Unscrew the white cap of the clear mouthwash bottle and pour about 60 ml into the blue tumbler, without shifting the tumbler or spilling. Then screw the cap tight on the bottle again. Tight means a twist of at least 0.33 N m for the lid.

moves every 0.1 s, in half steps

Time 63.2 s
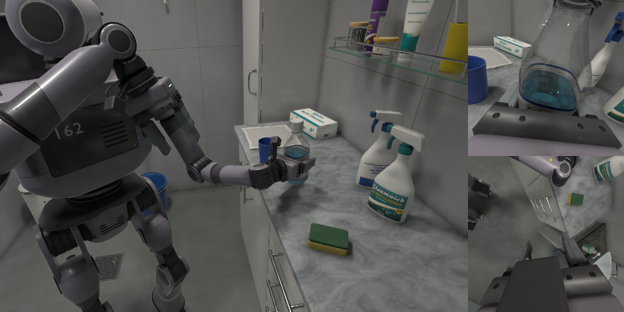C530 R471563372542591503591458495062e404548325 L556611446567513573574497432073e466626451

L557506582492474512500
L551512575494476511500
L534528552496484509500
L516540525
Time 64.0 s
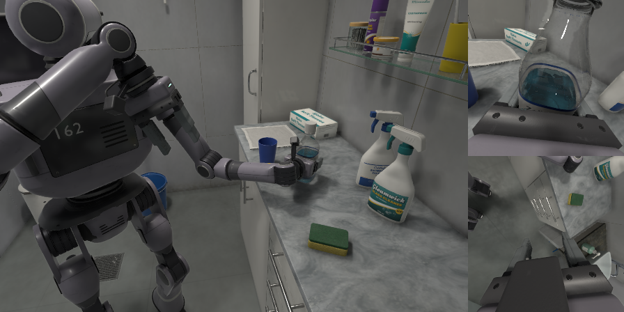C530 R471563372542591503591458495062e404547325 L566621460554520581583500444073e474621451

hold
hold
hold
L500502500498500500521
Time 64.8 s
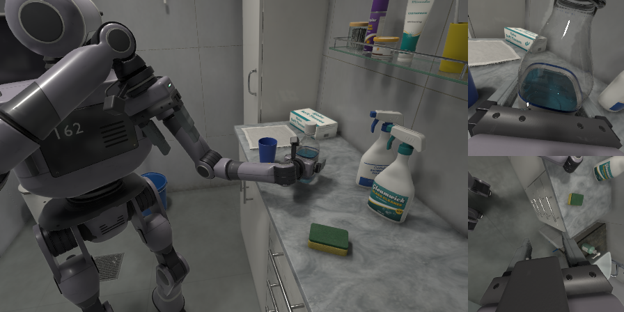C530 R471563372542591503591458495062e404548325 L566621460554521581583500444094e474621451

hold
hold
hold
L491492488
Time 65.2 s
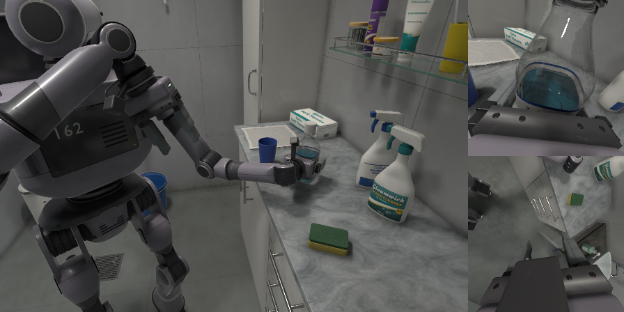C530 R471563372542591503591458495062e404548325 L566621460554521581583500444094e474621451

L481486471
L469476452
L460470441
L457466436
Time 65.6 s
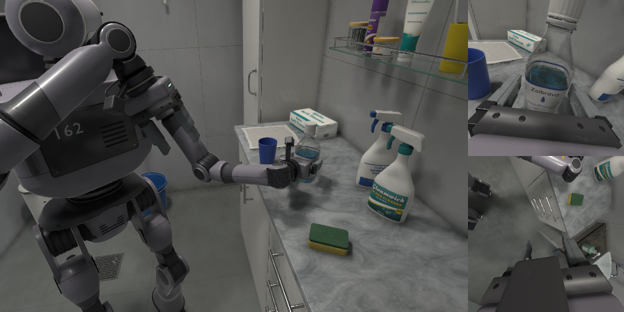C530 R471563372542591503591458495062e404547325 L560617451555521581583500444094e472622447

L458468438
L467474450
L476482466
L488492484
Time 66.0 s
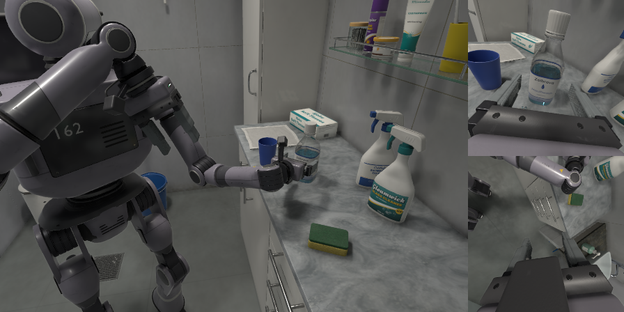C530 R471563372542591503591458495062e404547325 L552611440555521581583500444094e470621440

hold
hold
hold
hold
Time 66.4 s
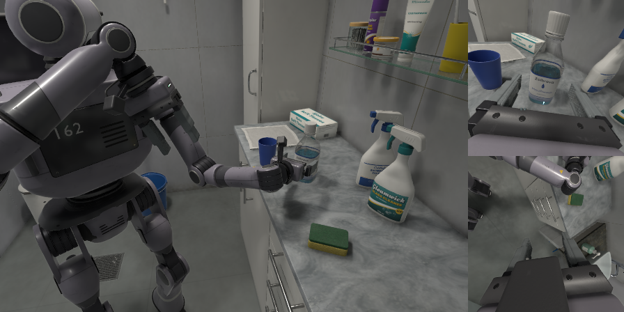C530 R471563372542591503591458495062e404547325 L552611440555521581583500444094e470621440

hold
hold
hold
hold
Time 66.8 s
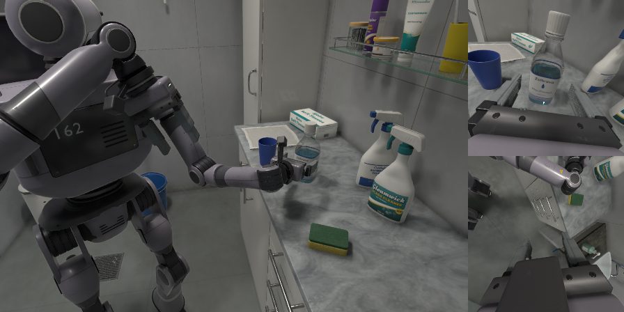C530 R471563372542591503591458495062e404547325 L552611440555521581583500444094e470621440

hold
hold
hold
hold
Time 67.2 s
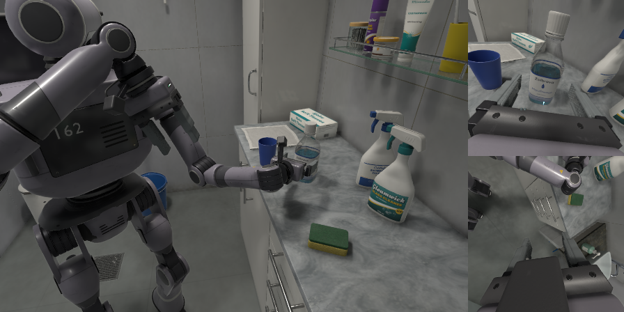C530 R471563372542591503591458495062e404547325 L552611440555521581583500444094e470621440

hold
hold
hold
hold
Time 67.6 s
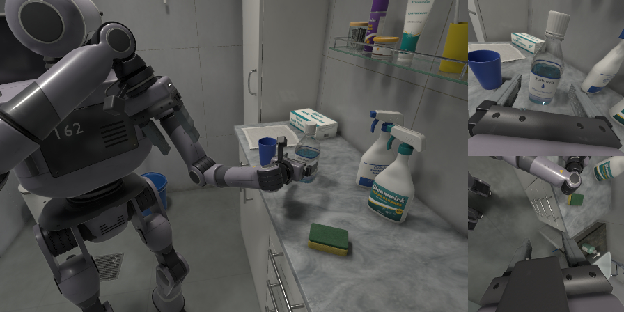C530 R471563372542591503591458495062e404547325 L552611440555521581583500444094e470621440

done
